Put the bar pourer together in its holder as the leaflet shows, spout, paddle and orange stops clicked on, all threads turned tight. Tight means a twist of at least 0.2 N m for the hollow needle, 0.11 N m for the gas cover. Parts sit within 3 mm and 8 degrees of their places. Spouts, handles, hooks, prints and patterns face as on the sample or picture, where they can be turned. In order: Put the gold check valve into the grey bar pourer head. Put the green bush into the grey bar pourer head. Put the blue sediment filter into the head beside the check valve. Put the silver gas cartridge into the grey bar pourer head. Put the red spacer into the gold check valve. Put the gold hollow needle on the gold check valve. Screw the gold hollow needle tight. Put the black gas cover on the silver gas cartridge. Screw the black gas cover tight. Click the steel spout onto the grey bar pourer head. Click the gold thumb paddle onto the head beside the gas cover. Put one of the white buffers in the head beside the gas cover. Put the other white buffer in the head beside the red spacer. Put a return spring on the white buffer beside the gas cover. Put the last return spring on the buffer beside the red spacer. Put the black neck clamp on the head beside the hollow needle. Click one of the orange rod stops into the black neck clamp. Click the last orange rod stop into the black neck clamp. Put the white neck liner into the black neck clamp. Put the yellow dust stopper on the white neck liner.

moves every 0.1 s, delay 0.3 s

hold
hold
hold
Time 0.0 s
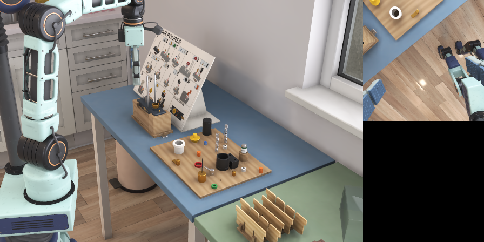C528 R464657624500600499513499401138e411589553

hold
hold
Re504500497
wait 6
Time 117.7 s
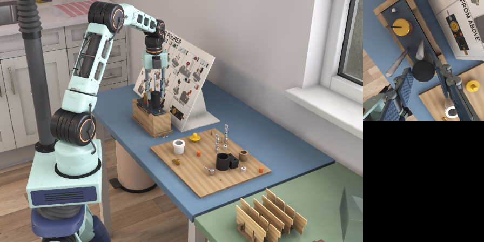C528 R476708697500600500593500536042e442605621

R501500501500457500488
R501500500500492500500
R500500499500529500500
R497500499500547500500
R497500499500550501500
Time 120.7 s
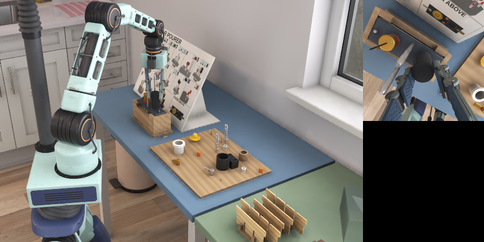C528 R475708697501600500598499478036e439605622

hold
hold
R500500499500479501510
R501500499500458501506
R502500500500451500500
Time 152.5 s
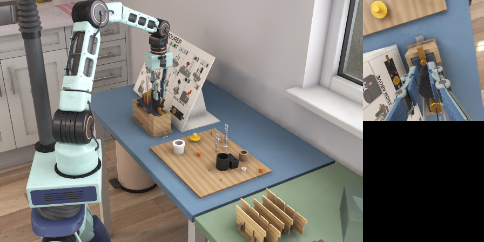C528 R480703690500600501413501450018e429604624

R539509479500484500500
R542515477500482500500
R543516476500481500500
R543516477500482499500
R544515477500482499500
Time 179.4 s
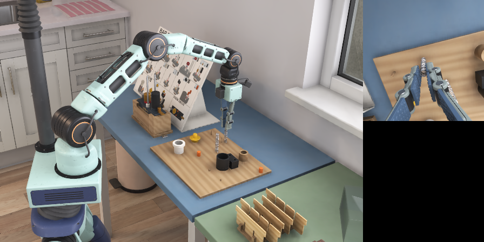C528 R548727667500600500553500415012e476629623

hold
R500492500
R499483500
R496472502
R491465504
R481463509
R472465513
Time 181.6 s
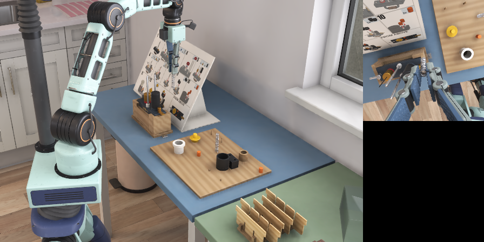C528 R490674693501600500552500415012e440604620

R470484514
R476494511
R483504508
R491510504
R497512502
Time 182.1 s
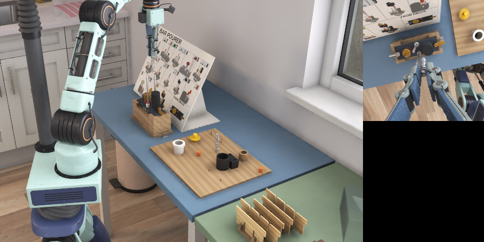C528 R471663702501600500552500415012e434604622

R499508500
hold
R500499500
hold
R501501500
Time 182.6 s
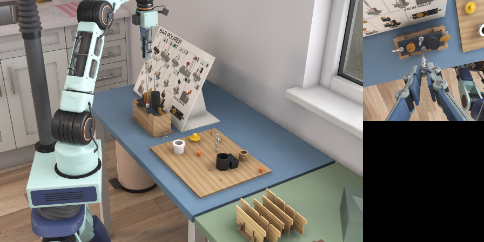C528 R467667704500600500552500415012e433604622

R501504501
R500507501
R500509501
R500510500
R500513500
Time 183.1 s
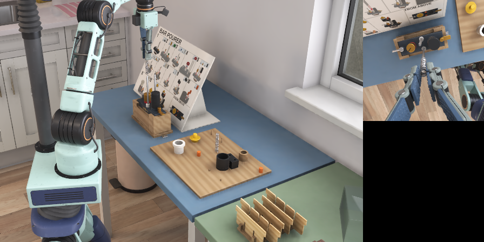C528 R467668704500600500552500415012e433604623

R500517500
R500523500
R500526500
R500527500
R500527500
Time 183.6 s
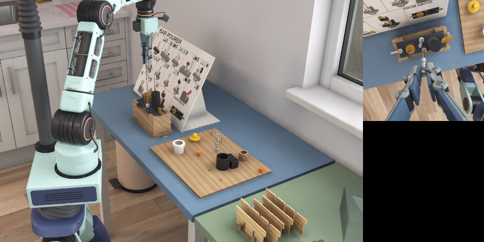C528 R467675704500600500552500415012e433604623

R500528500e497503505
R500528500
R500525500
R500522500
R500518500
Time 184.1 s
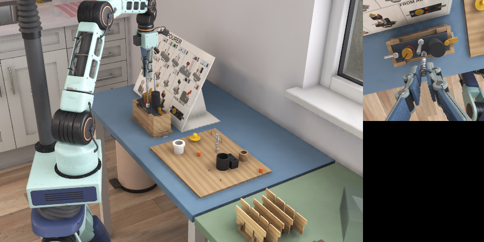C528 R467690704500600500552500415012e433605624

R499513500
R500507500
R500502500
hold
hold
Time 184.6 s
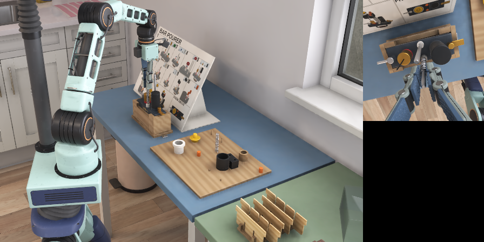C528 R467701704500600500553500415012e433606626

R500499500500500500510
R500500500500500500505
hold
hold
hold
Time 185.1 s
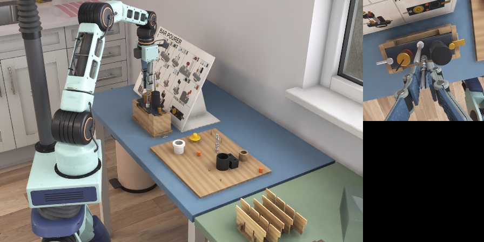C528 R467701704500600500553500415019e433606626

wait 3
R500491500
R500481500
R500469500
R501461499
R503459497
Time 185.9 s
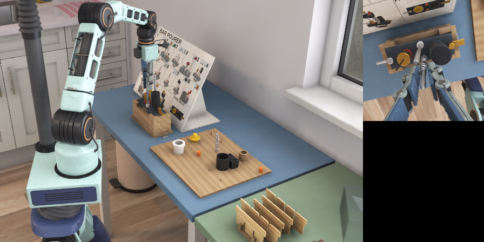C528 R467699704500600500553500415017e433606625

R508465494
R516479488
R523493482499500500503
R530506476
R536515472
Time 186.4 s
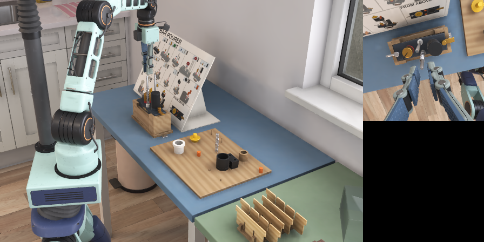C528 R469681703500600500553500415017e433604622

R538519470
R539519469
R539519469
R539519469
R539519469
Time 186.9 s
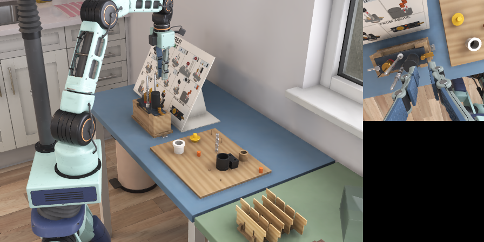C528 R488685688500600500553500415020e439601616

R539519469
R540519469
R539519469
R539519469
R539518469e519508500
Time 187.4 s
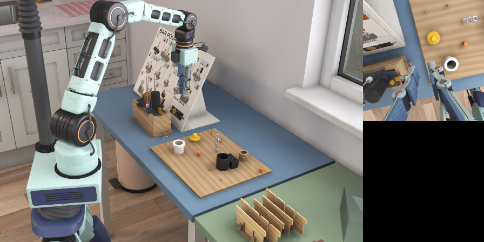C528 R509696671500600500553500415020e448603613

R539519470
R536521472
R528525478
R518526486
R508523493
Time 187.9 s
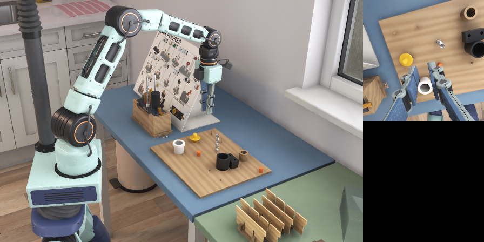C528 R529705656499600500553500415020e458607612

R503516498
R500508500
hold
hold
R500500501
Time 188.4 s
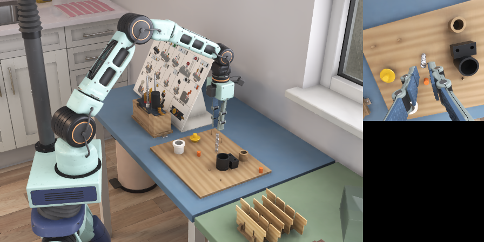C528 R538717649500600500553500415020e465612613

R500501500
R500506500
R500511499
R500516500
R500518500
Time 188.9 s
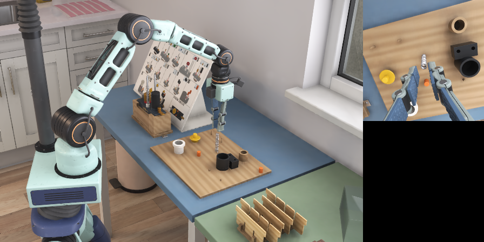C528 R538718649500600500553500415020e465612613

R500515500501500500500
R500509500
R500504500
hold
hold
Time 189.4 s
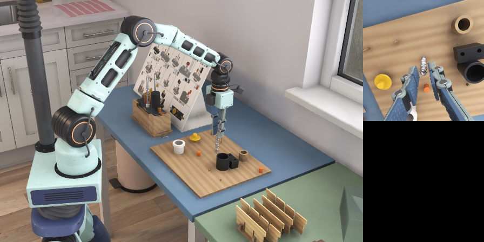C528 R538726649500600500553500415020e468614614

R500500499500500500488
hold
R500500500
hold
hold
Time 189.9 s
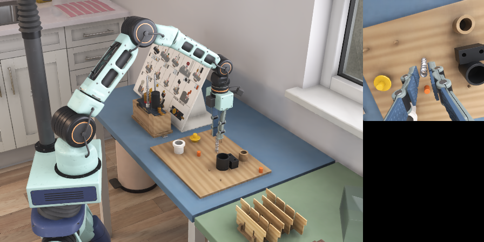C528 R538727649500600500553500415013e468615614

R500500500500500500496
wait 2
R499492500
R498482502
R491472509
R483467516
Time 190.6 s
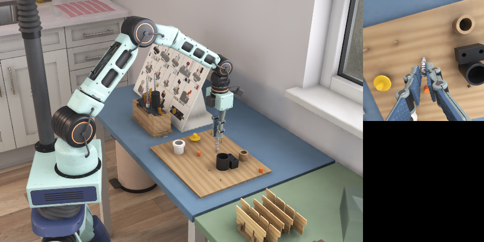C528 R538727649500600500553500415011e468615614

R475466524
R471468528
R469470530
R468470531
R468470531
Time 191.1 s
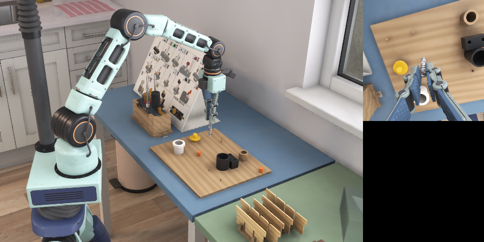C528 R527709658500600500553500415011e458607613

R468470531
R468469531
R468470531
R468470531e486500509
R468470531e487502511
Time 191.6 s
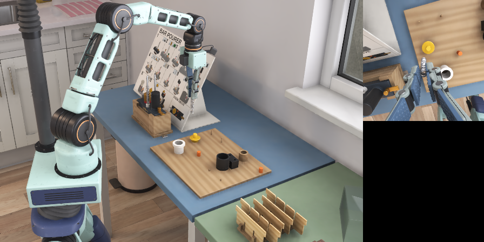C528 R510692675500600500553500415011e448603615

R468470531
R469470530
R469470530500500501500
R469471530
R471475528
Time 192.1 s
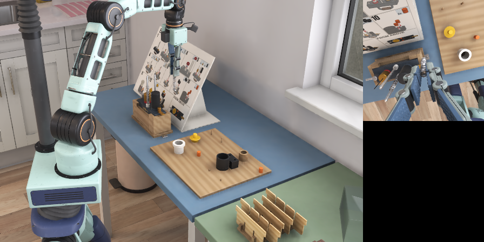C528 R494677691501600500553500415011e442604619

R475480525
R480490520
R485501515
R492509508
R498511502
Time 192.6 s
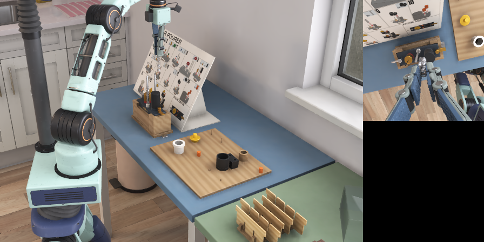C528 R477663707500600500552500415011e439610629

R500508500
hold
hold
hold
R500504500
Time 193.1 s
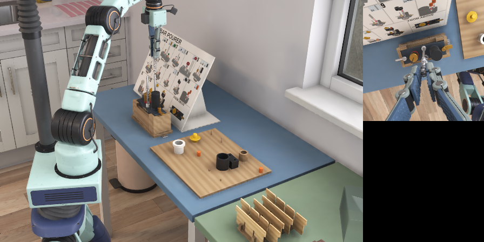C528 R475667709500600500552500415011e438610630

R500507500
R500509500
R500510500
R500513500
R500517500
R500522500
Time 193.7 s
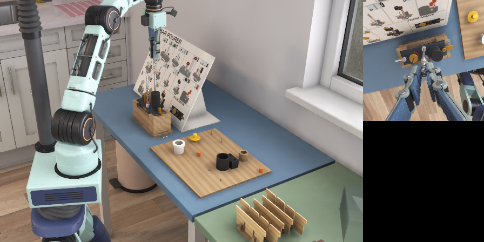C528 R475670709500600500553500415011e438610629

R500526500
R500527500
R500528500
R500528500
R500527500
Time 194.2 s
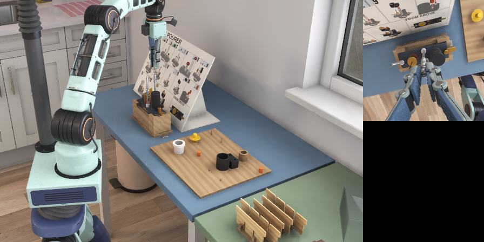C528 R475680709500600500553500415011e437609629

R500526500
R500524500
R500519500
R500512500
R500506500
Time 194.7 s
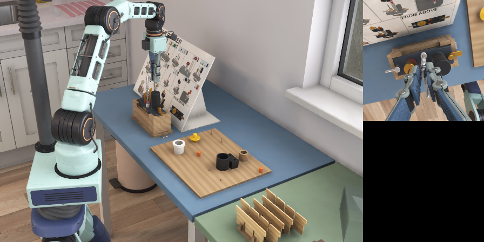C528 R475697708500600500553500415011e437611630

hold
hold
hold
R500500500500500500510
R500500500500500500505
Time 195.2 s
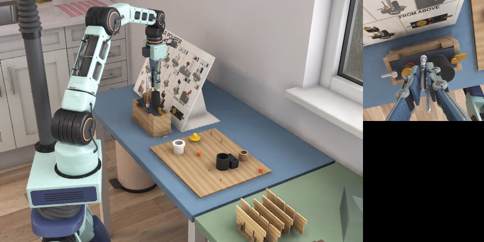C528 R475702709500600500553500415011e438611631

hold
hold
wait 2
R500492500
R500482500
R500469500
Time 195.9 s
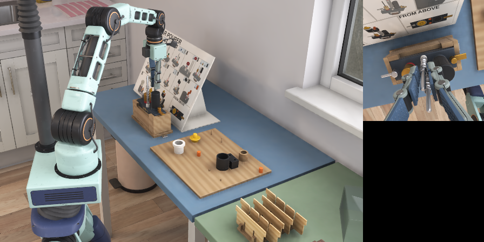C528 R475702709500600500553500415017e438611631

R500460500e496496497
R502459497
R505465492
R512478485
R518491478500500500540
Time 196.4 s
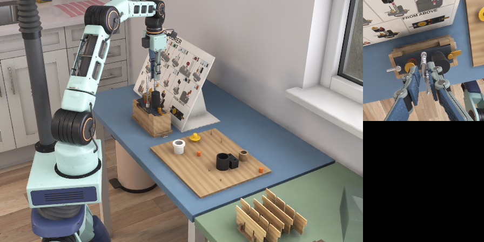C528 R475687709500600500553500415017e436609629

R523506470
R527514464499501500500
R529518462
R529519461500501500500
R529519460
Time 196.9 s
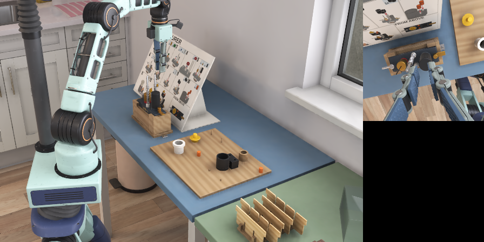C528 R484681697500600500552500415029e439604620

R529519461
R530520461499501499500
R530519461
R530519460
R530519460500501500500
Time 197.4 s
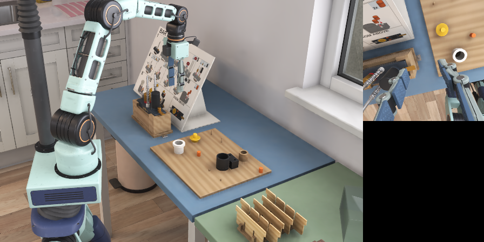C528 R499690678499600501551501414057e442600613

R529519461
R529519462
R530519461e514504497
R530519461500501500500
R529519461
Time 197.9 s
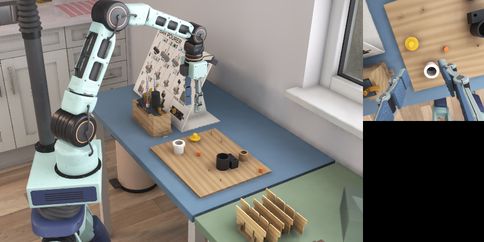C528 R515701656500600500550501413057e448600607

R529519460499501499500
R530520461499501499500
R527522465
R521525473
R514526482500501499500
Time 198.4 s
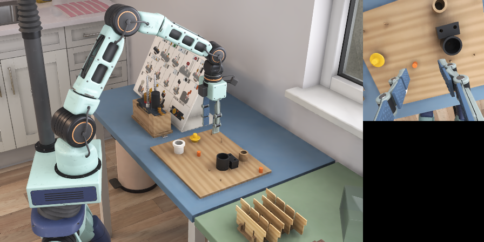C528 R533713632500600500549500413057e460604604

R507522492
R502516498
R500508500
hold
hold
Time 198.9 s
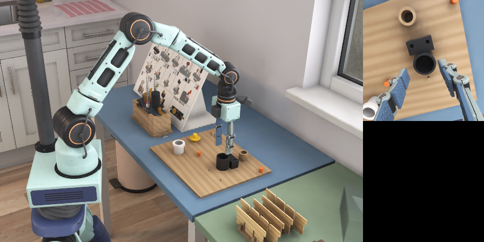C528 R541725622500600500548500412057e468609604

hold
R499505499
R499511498
R500516499
R501517500
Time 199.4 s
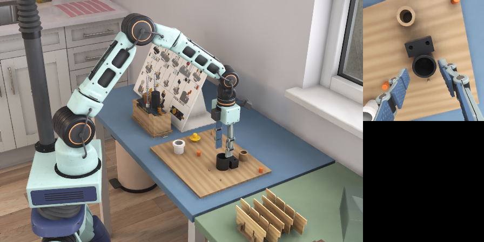C528 R541727621500600500548500412057e469610604

R500514501
R500509501
R499504500
hold
hold
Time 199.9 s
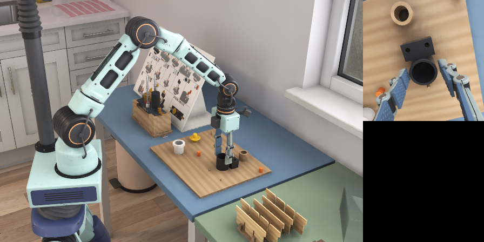C528 R541735621500600500548500412057e471612605

R500500500500500500485
hold
hold
hold
hold
R500500500500500500492
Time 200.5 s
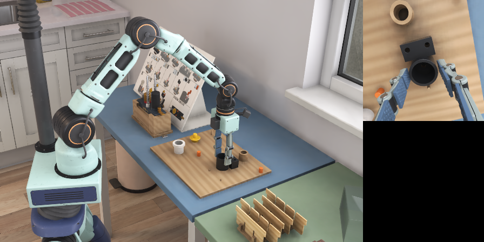C528 R541735621500600500548500412049e472612605

hold
hold
R500491501
R499481502500501500500
R493472509500504500500
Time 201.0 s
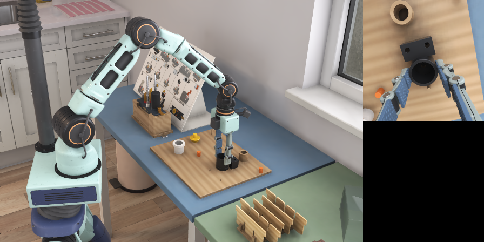C528 R541735621500600500548500412048e472612605

R486467518500508500500
R478467527500513501500
R472471534500516501500
R470474537500517501500e472490512
R470475538500518500500
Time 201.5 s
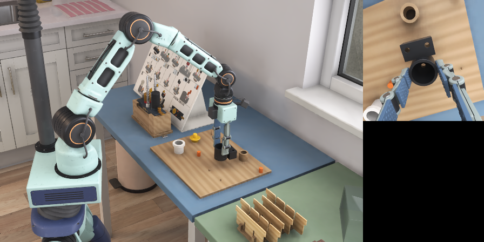C528 R537722627500600500540500408047e462606605

R470475538500518500500
R470475537500518501500
R471475538500517501500
R471475537500517501500
R470474538500518501500
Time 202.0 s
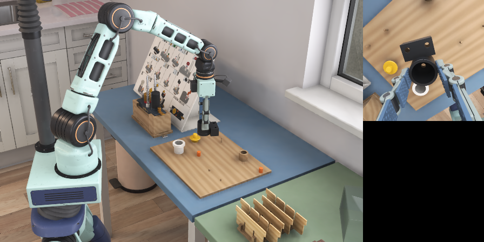C528 R520708647501600500507500400047e448601610

R470474538501518500500
R470475538501518500500
R470475538500518501500
R470475538500518501500
R471476537500518500500
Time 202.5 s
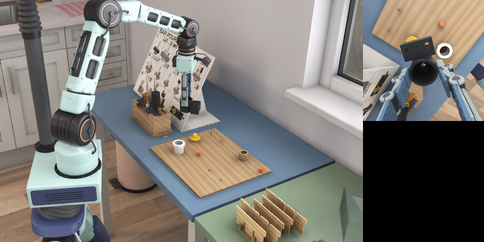C528 R505695666500600500477500403047e440599612

R470474538501518500500
R470475538501518501500
R471475538500518501500
R471475538500518501500
R471476537500517500500e492516524
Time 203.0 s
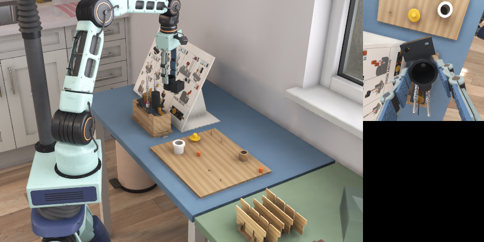C528 R487680689500600500443500418047e432602620

R473478535501516500500
R476486531501515500500
R481496525500512501500
R487510518500508501500
R492521511501505501500
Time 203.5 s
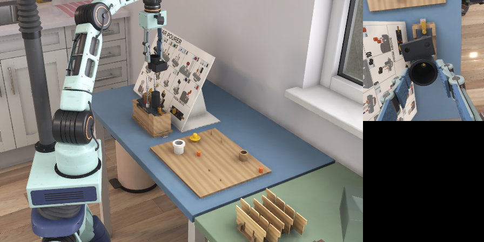C528 R471667709500600500420500440047e429611633

R496522504501502500500
R499516500
R500508500
hold
R500500500
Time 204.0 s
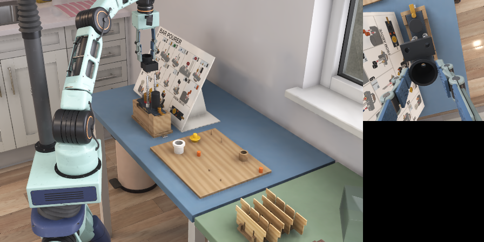C528 R466674716500600500414500450047e428614637

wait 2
R500503500
R500506500
R500508501
R500509501
R500511500
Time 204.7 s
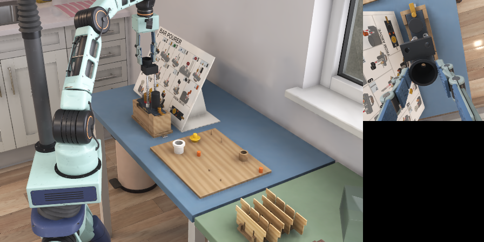C528 R466677716500600500414500449047e427614636

R500513500
R500516500
R500518500
R500516500
R500512500
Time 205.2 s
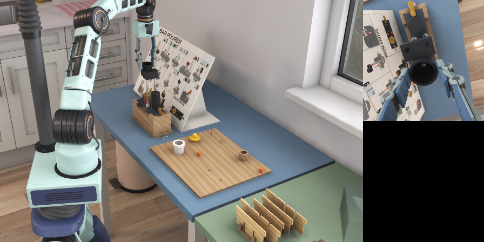C528 R466682716500600500414500449047e427614636

hold
hold
R500500500
hold
R500500500500500500510
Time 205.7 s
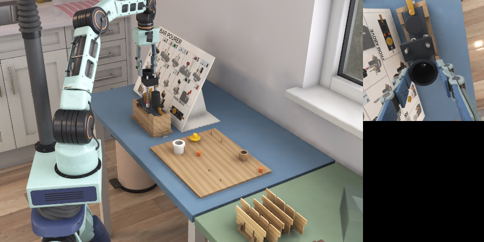C528 R466689716500600500414500449047e426614637

R500500500500500500505
hold
hold
hold
hold
R500492500
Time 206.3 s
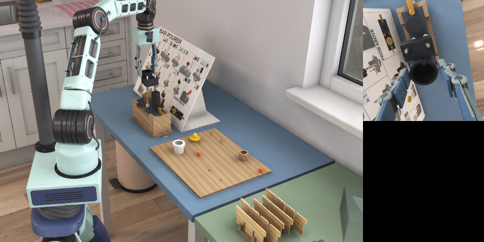C528 R466689716500600500414500449053e426614637

R500483500
R501474498
R503470496
R507475491500501500500
R511487485499501500470
R516502477499501500500
